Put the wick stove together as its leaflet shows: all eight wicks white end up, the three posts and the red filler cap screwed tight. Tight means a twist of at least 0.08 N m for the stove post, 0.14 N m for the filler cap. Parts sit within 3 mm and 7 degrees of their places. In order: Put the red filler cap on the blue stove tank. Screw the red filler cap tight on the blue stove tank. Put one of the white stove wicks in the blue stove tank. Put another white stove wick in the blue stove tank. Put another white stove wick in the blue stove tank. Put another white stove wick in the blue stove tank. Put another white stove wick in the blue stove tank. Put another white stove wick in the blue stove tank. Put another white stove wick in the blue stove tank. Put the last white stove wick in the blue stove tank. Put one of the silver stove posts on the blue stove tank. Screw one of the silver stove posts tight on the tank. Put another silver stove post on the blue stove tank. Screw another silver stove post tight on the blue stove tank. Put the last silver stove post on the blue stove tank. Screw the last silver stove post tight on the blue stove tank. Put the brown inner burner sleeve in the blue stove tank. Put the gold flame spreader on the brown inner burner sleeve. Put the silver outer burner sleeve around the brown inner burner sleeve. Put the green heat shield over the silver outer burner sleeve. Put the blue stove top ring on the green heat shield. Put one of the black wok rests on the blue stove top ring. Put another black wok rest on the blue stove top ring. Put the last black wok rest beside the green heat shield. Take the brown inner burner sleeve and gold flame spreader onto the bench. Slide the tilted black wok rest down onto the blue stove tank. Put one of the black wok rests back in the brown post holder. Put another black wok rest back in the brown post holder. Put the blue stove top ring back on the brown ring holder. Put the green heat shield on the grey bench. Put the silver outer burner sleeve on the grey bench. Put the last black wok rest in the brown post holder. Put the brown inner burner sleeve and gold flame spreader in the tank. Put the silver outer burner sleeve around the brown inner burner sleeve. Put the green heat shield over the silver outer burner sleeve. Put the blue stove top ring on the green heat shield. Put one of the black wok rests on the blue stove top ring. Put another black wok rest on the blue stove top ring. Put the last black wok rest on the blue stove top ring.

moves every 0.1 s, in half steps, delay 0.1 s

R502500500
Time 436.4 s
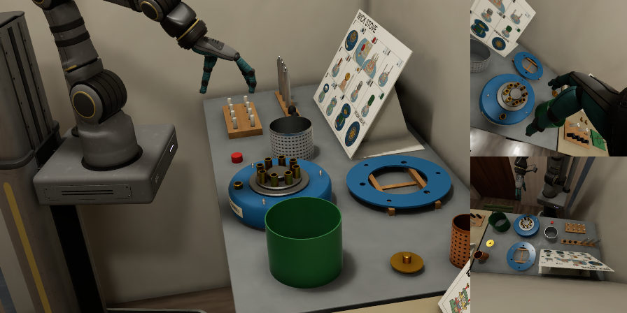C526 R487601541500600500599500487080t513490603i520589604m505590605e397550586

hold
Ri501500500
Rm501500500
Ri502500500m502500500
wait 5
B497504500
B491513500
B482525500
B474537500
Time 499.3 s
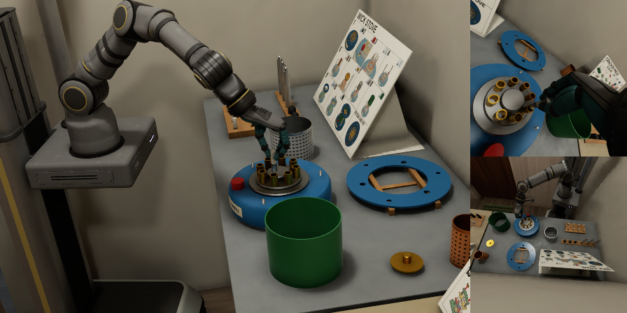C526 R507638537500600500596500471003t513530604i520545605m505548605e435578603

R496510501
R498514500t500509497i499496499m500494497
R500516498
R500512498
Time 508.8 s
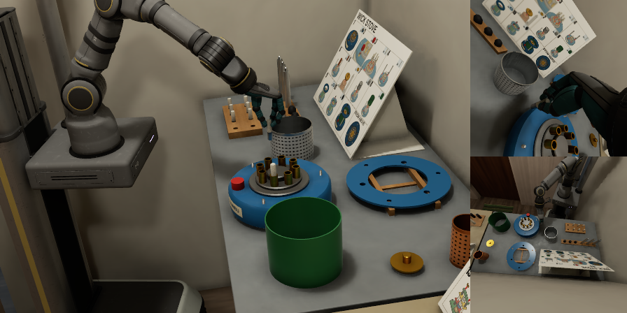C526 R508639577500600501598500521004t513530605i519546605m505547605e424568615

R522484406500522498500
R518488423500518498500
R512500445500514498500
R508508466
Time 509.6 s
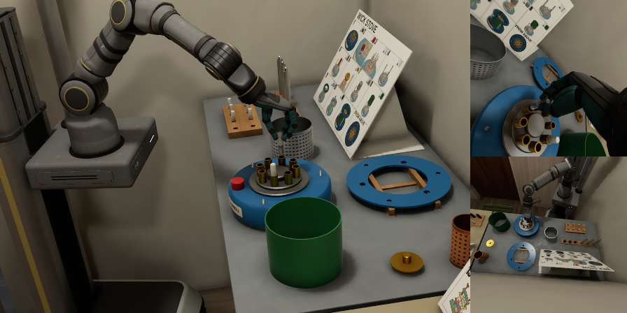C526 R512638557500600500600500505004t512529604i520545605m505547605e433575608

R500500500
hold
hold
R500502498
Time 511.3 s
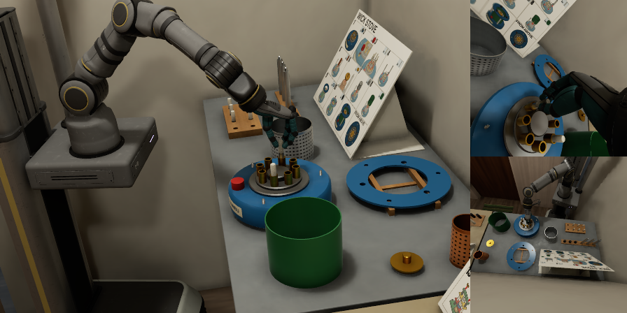C526 R512642556500600500600500505004t512529604i520545605m505547605e434577607

R500518502t500505498i499499499m500496498
R500516500t500502500i500499500m500499500
R500514500t500499500i500501500m500501500
Rt500499500i500501500m500501500
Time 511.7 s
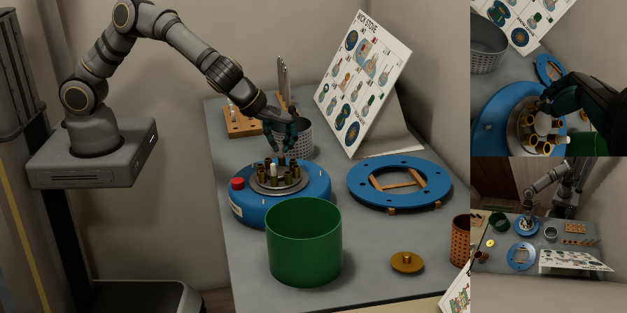C526 R512645557500600500600500505005t512529604i520546605m505547605e435577607

R500504500t500498500i500502500m500502500
Rt500498500i500503500m500503500
Rt500494500i500508500m500507500
Rt501496500
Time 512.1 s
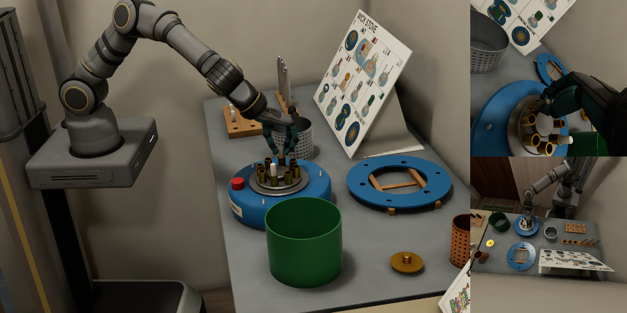C526 R512647557500600500600500505009t512527604i520547605m505550606e435577606

Rt501498500i500506500
Rm500501500
hold
hold
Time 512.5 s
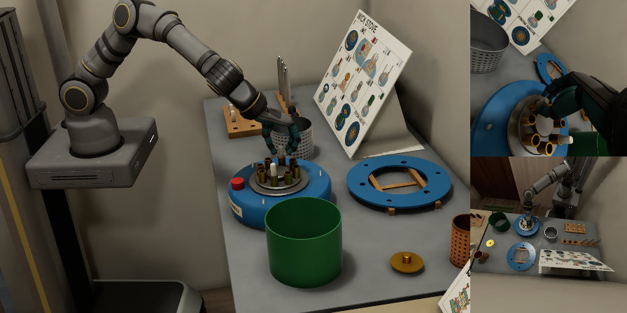C526 R512647557500600500600500505019t512523604i520555605m505555606e435577606

R500482500
R500466500t500498500i500502500m500502500
R500454508500498500500
R498456519500496500500
R493470538500490500500e484482523
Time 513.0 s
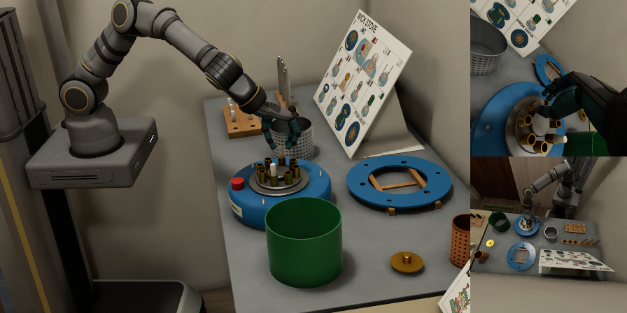C526 R512642557500600500600500505021t512522604i520556605m505556606e434576607

R490488555500486500500
R486502576500480500500
R485508592500476500500
R480512608500472500500
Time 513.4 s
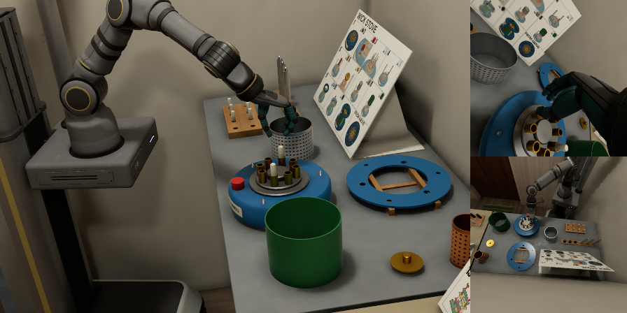C526 R511639566500600500599500513022t512522604i520557605m505557606e430572611

R480514616500470500500
R479514622500470500500
R479514624500470502500
R479514624500468502500
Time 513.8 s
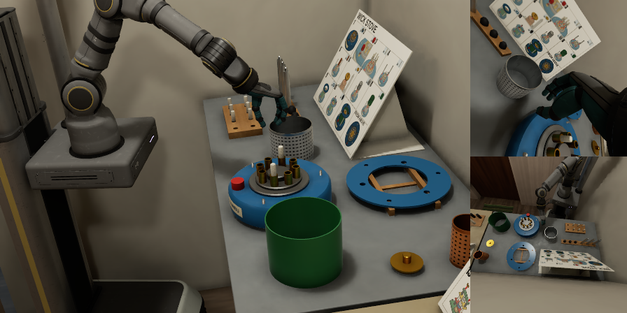C526 R507641586501600500596499530022t512522604i520557605m505557606e423567616

R479514622500468502500
R479516622500468500500
R477516623500470500500
R477516625502468500500
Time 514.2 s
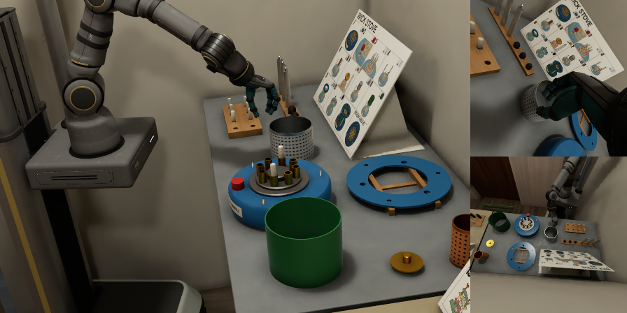C526 R504644608500600499588500547022t512522604i520557605m505557606e416564620

R479514624502468502500
R479514624500468502500
R479514622500470502500e497500525
R480514616500470500500
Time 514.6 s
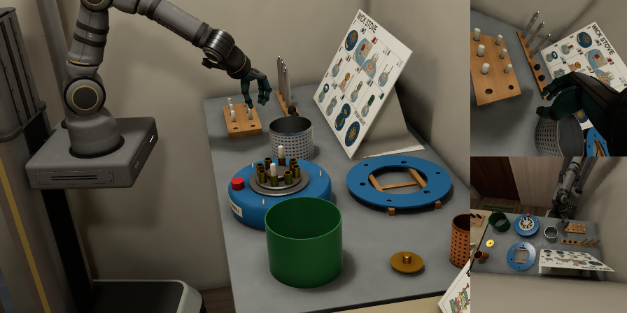C526 R500647630500600500577500563022t512522604i520557605m505557606e413563622

R482514605502472500500
R485514591502476500500
R488514574502482500500
R491516551500488500500
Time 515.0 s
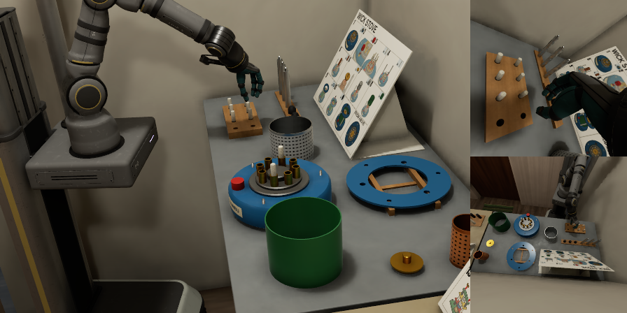C526 R496649649500600500565500576022t512522604i520557605m505557606e414563627

R494518530500492500500
R498514513
R499510506
hold
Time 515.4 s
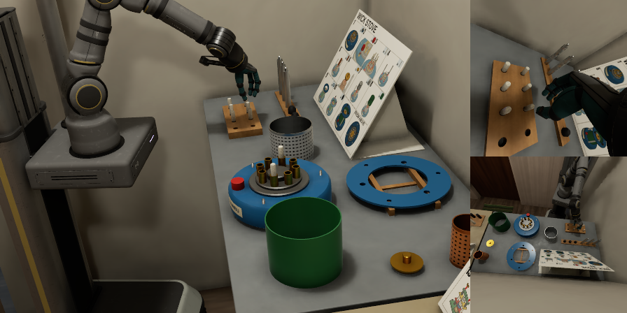C526 R495652657500600500561500579022t512522604i520557605m505557606e415564628

hold
hold
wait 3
R501498496
hold
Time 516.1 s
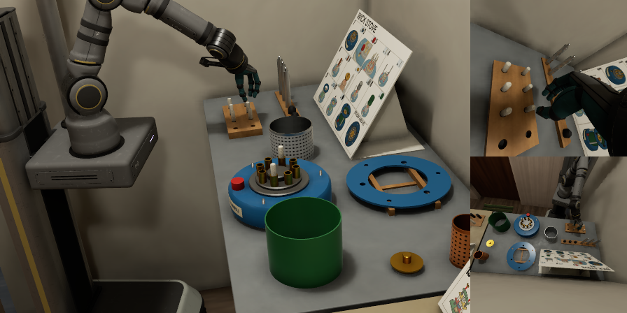C526 R495653657500600500561500580022t512522604i520557605m505557606e416564629

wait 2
R500500500
hold
R500506500
R500514498
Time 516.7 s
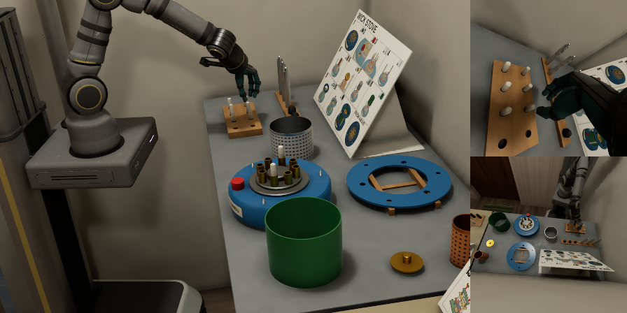C526 R495653657500600500561500580022t512522604i520557605m505557606e416564628

R500526498
R500536498
R500542498
R498540498
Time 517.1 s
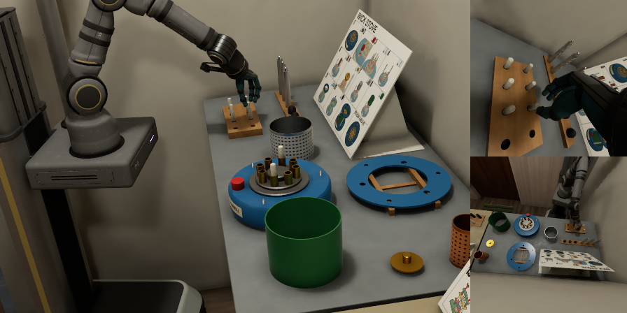C526 R495658657500600500561500580022t512522604i520557605m505557606e417565629

R500534498t500506500i500495500m500494500
R500526498
R500518498i500495500m500494500
R500508498502500500500t500505500i500495500m500494499
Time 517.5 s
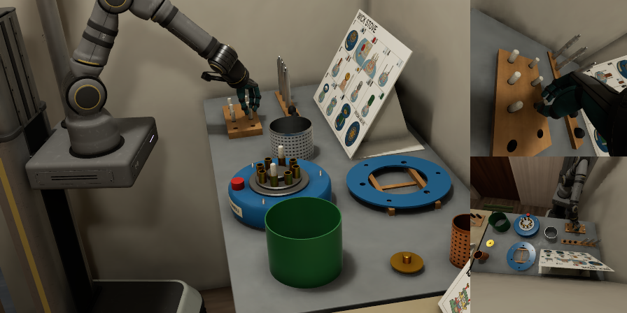C526 R495664657500600500561500580014t512526604i520553605m505552606e421567629

Rt500504500i500495500m500494499
Rt500504500i500495500m500494500
Rt500499500i500495500m500500499
Ri500495500m500501500
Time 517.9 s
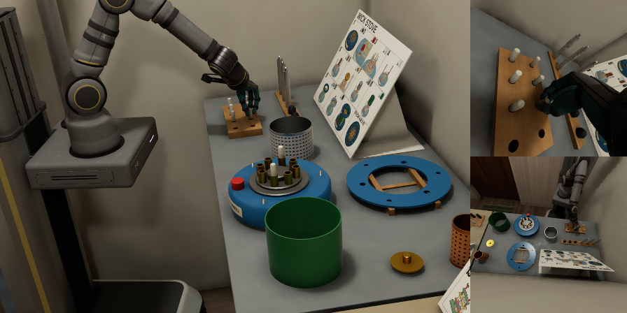C526 R495664657500600500561499580006t513529605i520548605m506548606e422567629

Rt500502499i499495500m500499499
Rt501508498i499499499m500496499
Rt501510498i499499499m500495499
Rt501510497i499499498
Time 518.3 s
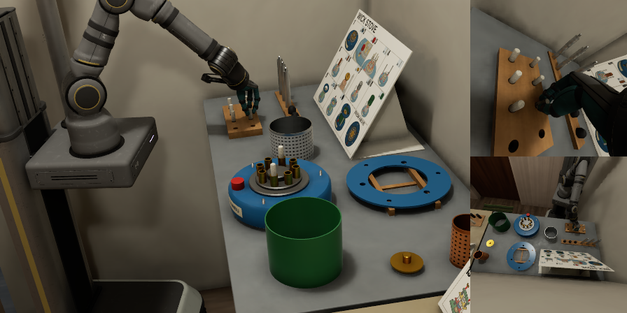C526 R495664657500600500561499580005t513529605i520545606m506547605e422567629

R500492498i499497498m499495498
R500478498
R500458498t500507498
R502440498
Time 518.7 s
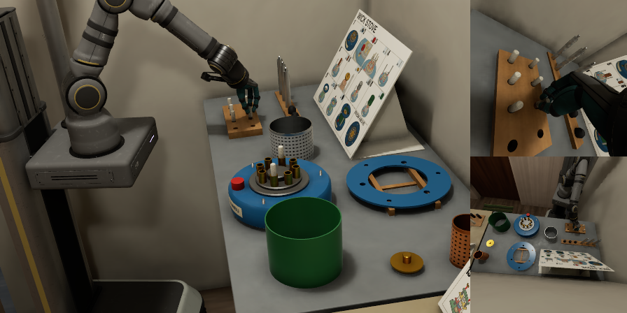C526 R494662657500600500561499580004t513530604i520546605m505547606e421567629

R503436485500502500500
R508444466500506502500
R514456438500510502500
R518466417500514502500
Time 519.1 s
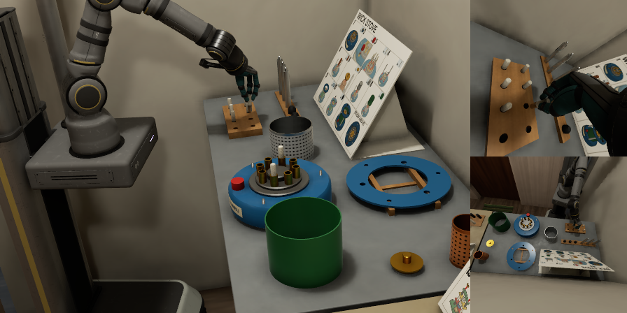C526 R495652653500600501562500578004t513530604i520546605m505547606e416564627

R523466400500518500500
R525466387500522500500
R527464379500524500500e504500487
R529464374500524500500
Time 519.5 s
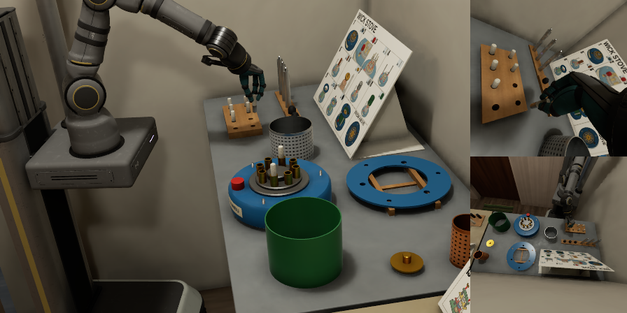C526 R499646636500600501571499571004t513530604i520546605m505547606e414563624

R529464374498524500500
R530466372498524500500t500508498m500494498
R530468372500524500500
R528472372500524500500t499509497m500494497
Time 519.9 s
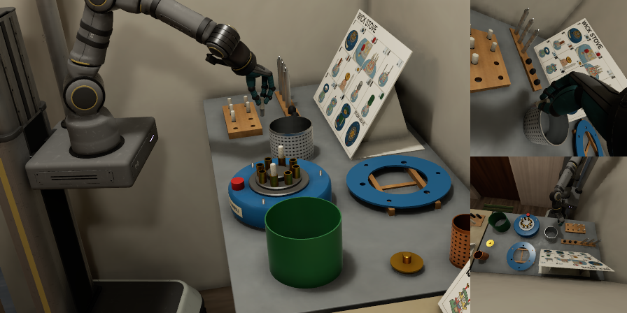C526 R504640614500600500580500560004t513530605i520546605m505547606e417564621

R528474372500526500500t500510497i499496499
R528474372498526500500t500511496m500493496
R530476372500526500500
R530476372500524500500
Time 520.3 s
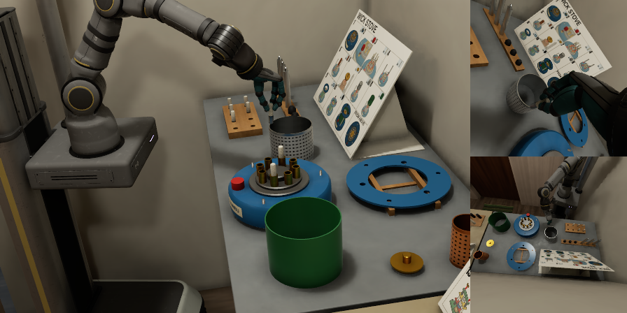C526 R509635591499600501588500547003t513530604i520546605m505547605e423567617

R528478372500524498500i499495498
R527480375498524498500e548546454
R527484385500522498500
R523490398500520500500
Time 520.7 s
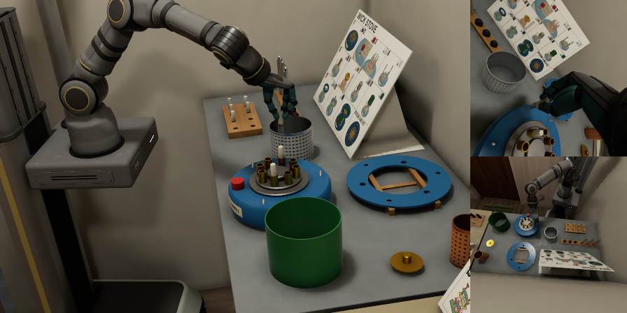C526 R515631569500600501594500533003t513530604i520546605m506547605e432574609

R518506417500516500500
R514526436498512498500
R510540457498508498500
R505540475
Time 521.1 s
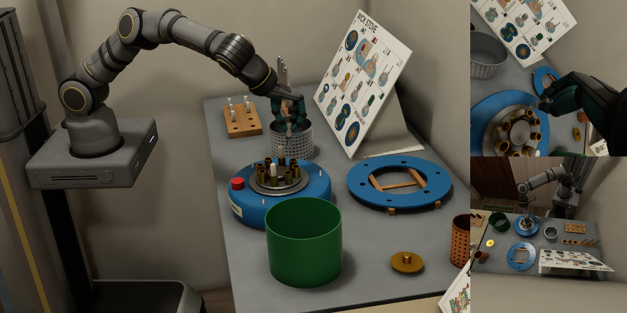C526 R518633554499600500597500524003t513530604i520546605m506547605e438583601

R504530489t499507498i499498499m499495498
R501516496500502500500
R502508498
Ri499497499
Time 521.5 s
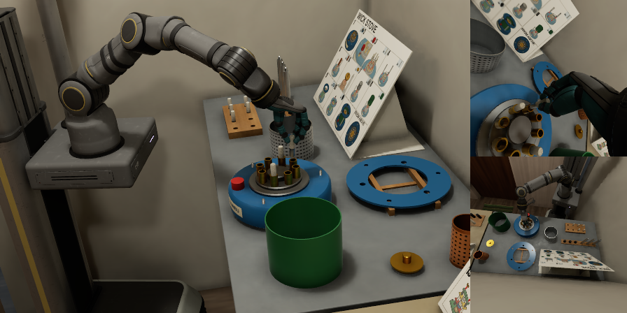C526 R518638552500600500597500523004t512530604i520546605m505547605e439585599

hold
hold
R498500500
hold
hold
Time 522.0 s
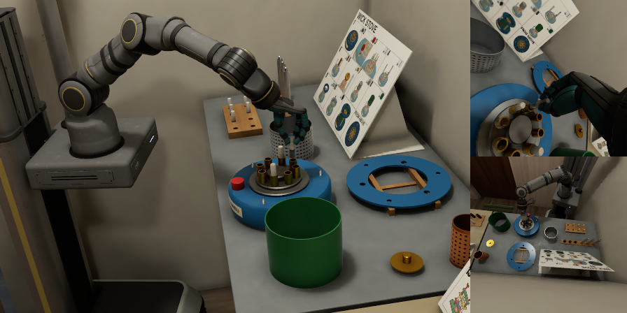C526 R518638552500600500597500522004t512530604i520546605m505547605e439585599

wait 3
R502500498
R504500497
R504504497
R502508498
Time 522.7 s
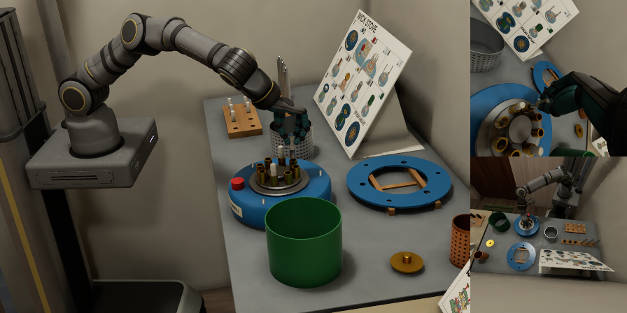C526 R519639552500600500597500522004t512530604i520546605m505547605e439585598

R500512500
R500514500
R500512500
R500510500
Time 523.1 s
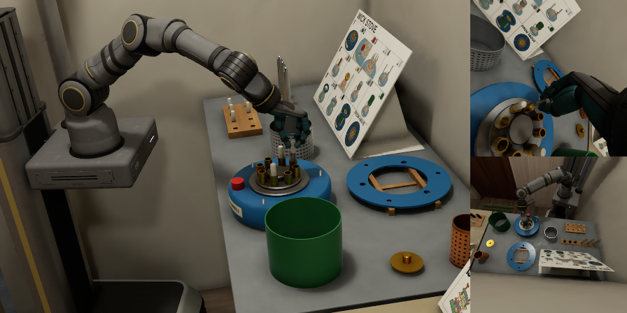C526 R519641552500600500597500522004t512530604i520546605m505547605e440586598

R500506500
hold
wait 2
R500506500
R500512500
